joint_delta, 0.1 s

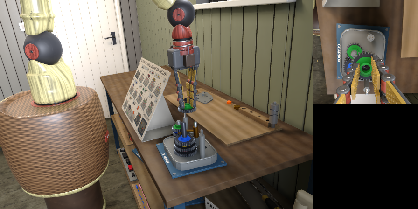R joints 16 6 36 97 1 40 54, 523 -139 198, 1 1 -100, 95 32 1, 21. Torso joints 252. Base. Camera 428 -911 494, -1 93 -36, 99 -3 -10

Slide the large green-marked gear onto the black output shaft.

R546498502504492497464490 B500500500
